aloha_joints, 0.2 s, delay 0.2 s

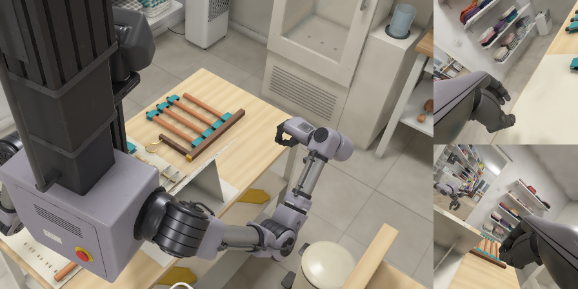R joints 39 27 88 87 -90 -49, 603 -248 1143, 18 47 -87, 30 81 50, 0, tips 14 40 124, 21 50 125, 5 50 124, -12 41 60, -27 39 55. L joints -12 21 109 -13 -77 61, 395 451 882, 1 3 -100, -61 -79 -3, 28, tips 15 -26 124, 22 -68 125, 5 -68 125, -11 -40 66, -27 -38 59. Torso joints 533. Base. Camera -451 -517 2231, 62 29 -73, 47 -88 5
[-0.206, 0.360, 1.902, -0.233, -1.336, 1.072, 0.29, 0.015, -0.026, 0.124, 0.022, -0.068, 0.125, 0.005, -0.068, 0.125, -0.011, -0.040, 0.066, -0.027, -0.038, 0.059, 0.683, 0.473, 1.536, 1.514, -1.569, -0.853, 0.00, 0.014, 0.040, 0.124, 0.021, 0.050, 0.125, 0.005, 0.050, 0.124, -0.012, 0.041, 0.060, -0.027, 0.039, 0.055, 0.533, 0.000, 0.000, 0.000]

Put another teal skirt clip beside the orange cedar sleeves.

[-0.341, 0.165, 2.036, -0.501, -1.487, 1.272, 0.57, 0.015, -0.010, 0.124, 0.024, -0.083, 0.125, 0.005, -0.084, 0.125, -0.011, -0.040, 0.066, -0.027, -0.038, 0.059, 0.682, 0.475, 1.537, 1.515, -1.569, -0.853, 0.00, 0.016, 0.044, 0.123, 0.021, 0.049, 0.124, 0.005, 0.049, 0.125, -0.012, 0.041, 0.060, -0.027, 0.039, 0.055, 0.533, 0.000, 0.000, 0.000]
